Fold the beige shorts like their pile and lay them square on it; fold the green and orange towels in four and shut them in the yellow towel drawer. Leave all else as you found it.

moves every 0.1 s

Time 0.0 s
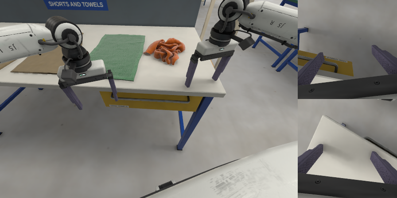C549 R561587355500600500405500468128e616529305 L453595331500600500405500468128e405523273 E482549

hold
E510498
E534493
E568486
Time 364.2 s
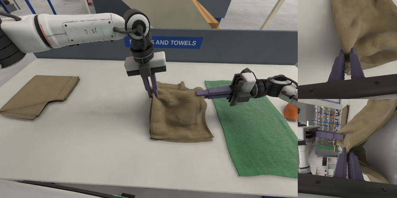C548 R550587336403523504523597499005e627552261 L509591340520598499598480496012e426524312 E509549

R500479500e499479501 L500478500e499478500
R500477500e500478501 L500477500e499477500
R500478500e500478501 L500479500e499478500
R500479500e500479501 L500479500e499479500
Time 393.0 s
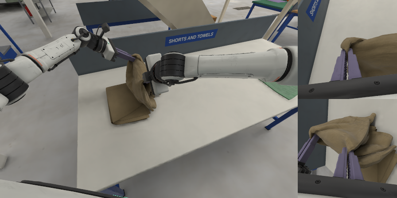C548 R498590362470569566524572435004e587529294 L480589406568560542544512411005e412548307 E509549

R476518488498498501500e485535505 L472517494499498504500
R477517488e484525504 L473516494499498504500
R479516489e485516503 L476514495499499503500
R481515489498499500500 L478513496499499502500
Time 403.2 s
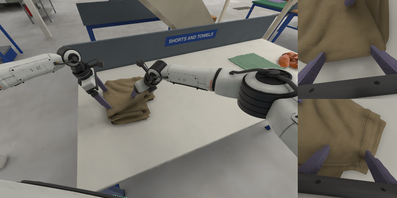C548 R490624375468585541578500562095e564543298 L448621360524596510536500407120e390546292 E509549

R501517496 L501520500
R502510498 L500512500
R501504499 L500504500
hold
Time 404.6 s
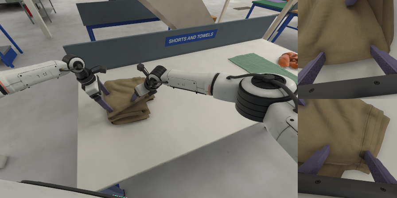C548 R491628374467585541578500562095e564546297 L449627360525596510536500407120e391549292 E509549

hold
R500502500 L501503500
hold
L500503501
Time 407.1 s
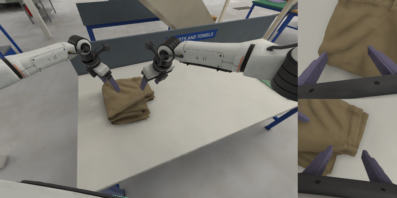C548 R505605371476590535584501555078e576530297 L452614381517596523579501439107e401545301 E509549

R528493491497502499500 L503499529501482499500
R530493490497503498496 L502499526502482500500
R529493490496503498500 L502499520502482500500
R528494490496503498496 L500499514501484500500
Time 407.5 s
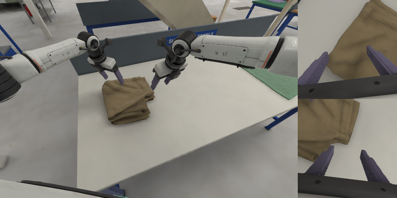C548 R518602367479592532586501551071e586527295 L452614392511595528593500462102e411545307 E509549

R527494489496503498500 L500501508501488500500
R527494488495504497496 L500503503501493500497
R527494487495504497500 L500507500500497500497
R527495485495504497496 L499510500500499500497
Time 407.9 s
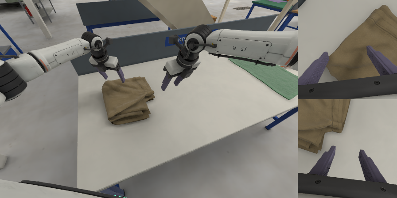C548 R530599362484595527589501546063e593523292 L453615394508595529597500474102e413546308 E509549

R528496485495504497500e515489491 L500512500500500500497
R527496485496504497497 L500513500
R525496485496503498500 L500514500
R525497485496503498497 L500514500
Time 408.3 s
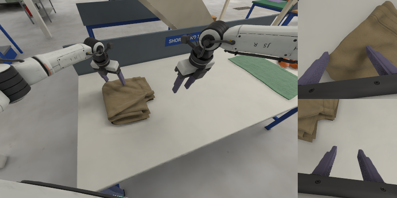C548 R542597355489597522591501541056e601520287 L452621394508595529597500474099e414548308 E509549

R524497486496503498500 L500513500
R523498486496503498497 L500513500
R522498486496503498500 L500513500
R520498488497503498500 L500512500
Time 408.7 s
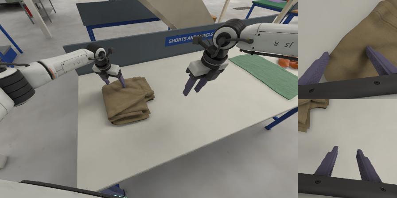C548 R552596349493598517593500537050e607518283 L452627394508595529597500474099e415551308 E509549

R512499493 L500507500
hold
R500500500 L500502500
hold
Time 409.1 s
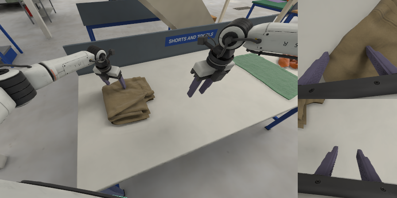C548 R555596348494599516593500536050e609518282 L452628395508595530597500474099e415551308 E509549

L500500499500500500497
L500491499
L500481500500500500494
L500476501
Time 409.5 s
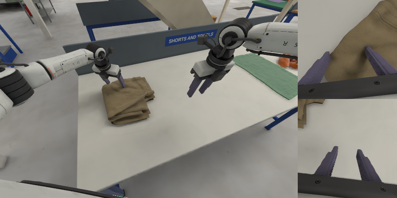C548 R555596348494599516593500536050e609518282 L452624394508595530597500474093e414550307 E509549

L500475500500500500497
L500477500
L500478500500500500494
L499480496499499500500
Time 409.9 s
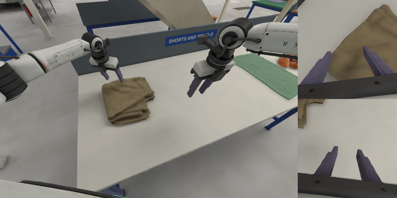C548 R555596348494599516593500536050e609518282 L452614394508595530597500474084e413545308 E509549

L498481490498498501494
L497481481497499501500e487486496
L495481473496499501493e481487492
L494483463496498500500
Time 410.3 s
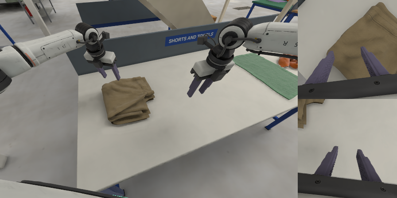C548 R555596348494599516593500536050e609518282 L451606387506596526597501476071e407540305 E509549

L494484457496498500493
L493485453496498501500
L494488451496498501495
L495492452496498500500
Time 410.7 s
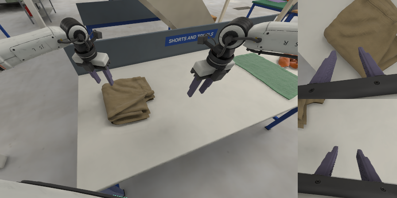C548 R555595348494599516593500536050e609518282 L449599367504597522598501479059e394537297 E509549

L496494455495498500500
L497496458495499501500
L498497460496499501496
L499498461496498500500
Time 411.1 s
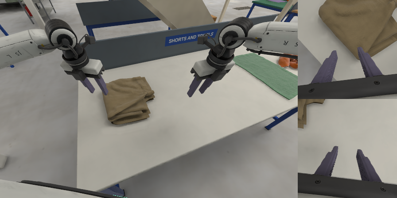C548 R555595348494599516593500536050e609518282 L447597348503598517598500481055e387537290 E509549

L499498463496498500500
L499498465497499501500e492495490
L500499467497499501497
L501499470497499500500
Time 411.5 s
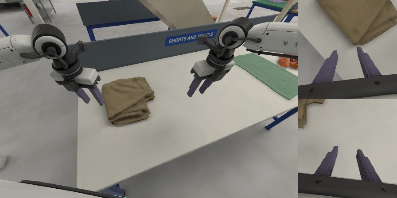C548 R555596348494599516593500536050e609518282 L447596333502599514599501484052e382535284 E509549

L500500472497499500500
L501500474497499500500
L501500475
L501499477498499501500
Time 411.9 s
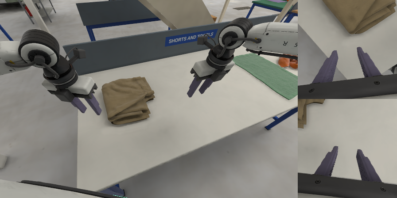C548 R555596348494599516593500536050e609518282 L448596321502599511599500485052e379535281 E509549

L501499479498499501497
L501500487
hold
hold
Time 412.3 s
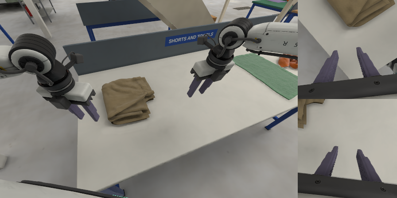C548 R555596348494599516593500536050e609518282 L448596315501600509599501486049e379535279 E509549

hold
hold
hold
L497500506499504500506
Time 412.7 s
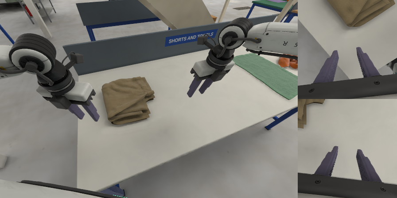C548 R555596348494599516593500536050e609518282 L448596316501600509599501485049e379535280 E509549

L493501512499508500512
L491502514499510500500
L491502515500510501520
L490503517500511501500
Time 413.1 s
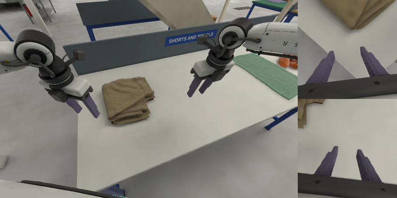C548 R555596348494599516593500536050e609518282 L444597322501600507596501471069e378536279 E509549

L490505518499513501509
L489508519499514501500
L489510521499515501510
L490511523499516501500
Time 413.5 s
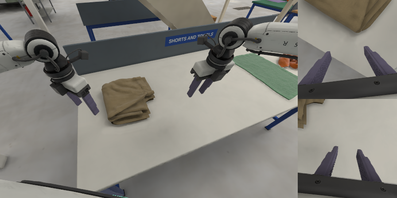C548 R555596348494599516593500536050e609518282 L439600331501600505587501451088e379537280 E509549

L491513524499517501511
L491516524500518501500
L491517524500518501510e507503509
L491518524499518501500e508503510
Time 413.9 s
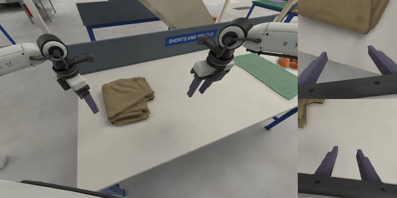C548 R555596348494599516593500536050e609518282 L435608341501600503571501429109e382539284 E509549

L493519523499518501510e509503511
L494520521499517501500
L494519520500515501500
L495521518500513501500
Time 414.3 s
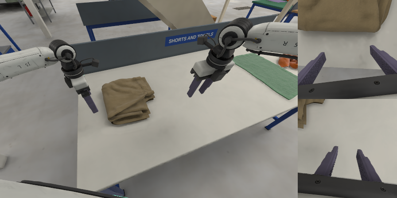C548 R555596348494599516593500536050e609518282 L432616350500600501552500414119e387541289 E509549

L497522517500510500500
L499524515500508500500
L499526513500507501500
L499526512500507501500
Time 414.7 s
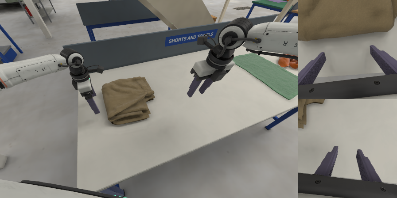C548 R555596348494599516593500536050e609518282 L431627356500600499540500408119e392545294 E509549

L499524511500506500500
L500514507
L500504502501501500500
hold
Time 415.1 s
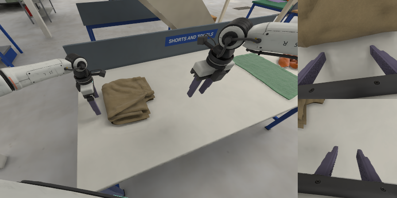C548 R555596348494599516593500536050e609518282 L431632359500600500536500407119e395548296 E509549

hold
L502500501
L505500503
L507500504
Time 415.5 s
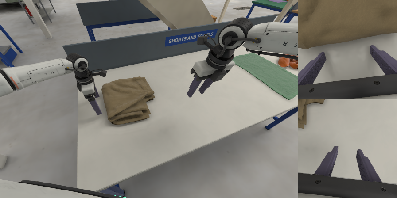C548 R555596348494599516593500536050e609518282 L433632360500600500536500407119e395548296 E509549

L508500503
L509500502
L510500502
L511500501
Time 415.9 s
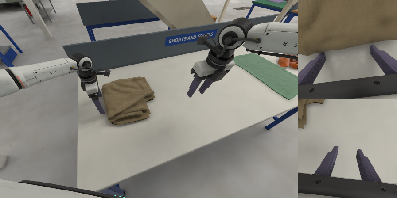C548 R555596348494599516593500536050e609518282 L436632360500600500536500407119e398548298 E509549

L510500499
L509499498
L509500498
L508500498
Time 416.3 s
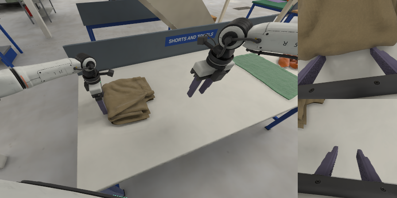C548 R555596348494599516593500536050e609518282 L441632360500600500536500407119e399548299 E509549

L506500497
L504500498
hold
hold
hold
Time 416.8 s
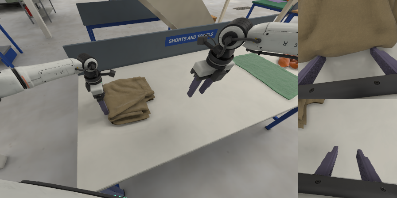C548 R555596348494599516593500536050e609518282 L442632359500600500536500407119e399549299 E509549

R500500500499496500500 L493500498500500500496
R500500500499492499500 L485499496500500500490
R500500499499490499500 L483497494
R499500499499489499500 L486495493500501500482
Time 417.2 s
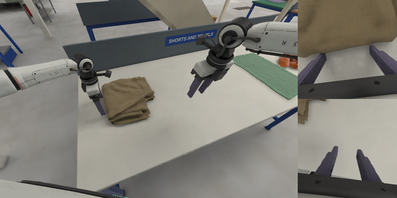C548 R555596347494599514590499545050e608519282 L437632358500600500536500407109e396548297 E509549

R500500500499488498500 L489492492500503500500
R500500500499487498497 L493487491500505500489
R500500499498486498500 L496478488499506500500
R500500499498485498500 L499470484499507500487
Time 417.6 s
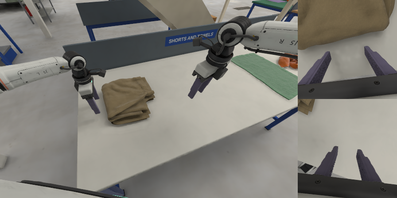C548 R555596347494599511579498561048e607519283 L434625353500600500530500405090e391545293 E509549

R500500499498484498500 L503465482500508500500
R501500499498483498500 L506463481500508500490
R501501498498483498500 L511468482499509500500
R501501497498483497496 L515475483499509500493
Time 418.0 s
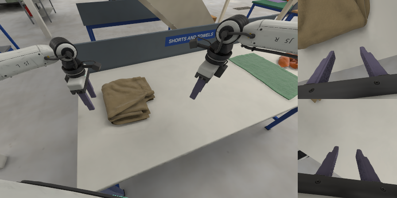C548 R555596347495600506561498579047e606520284 L436610346500600501518501402067e386540289 E509549

R502501494499484498500 L522481486499509500500e504492505
R503501489499485498500 L528484489499509500493e511492512
R505502484498486498500 L535486491499509500500
R506503481498487498500 L539488493500509500495
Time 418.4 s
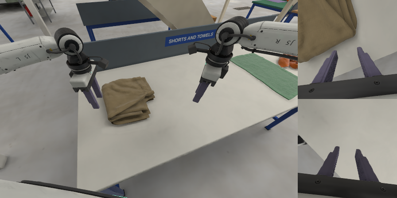C548 R556597342497600503541498591043e607520283 L448603340500600500504500400053e390537293 E509549

R506503480499488498500 L541491495500508500500
R506503479499489499497 L541493496500507500495
R506503480498490499500e509497492 L540495497500506500500
R506503481498491499500 L539497498500506500497
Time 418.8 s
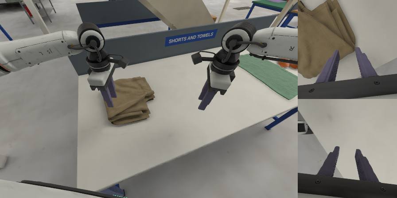C548 R559598333499600501525499597043e612520279 L466600339499600500493500400043e401536302 E509549

R505502482499491499500 L537498499499506499500
R505502483499493499500 L533499500500505499500
R503501490499496499500 L521499500
hold
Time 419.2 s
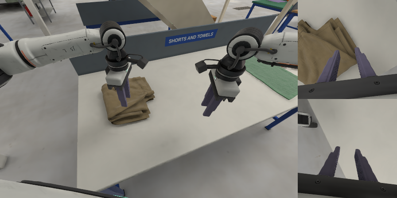C548 R561599327500600500515500599040e615520276 L479599338499600500486500401040e411537308 E509549

R499500500
hold
hold
hold
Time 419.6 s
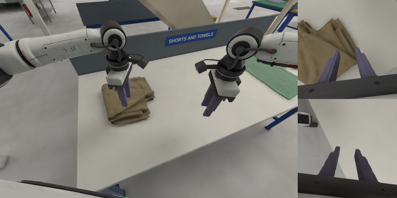C548 R561599327500600500514500599040e615520276 L480599338500600500486500401040e411537308 E509549

B499500498
B497500492
B494500483
B491500473
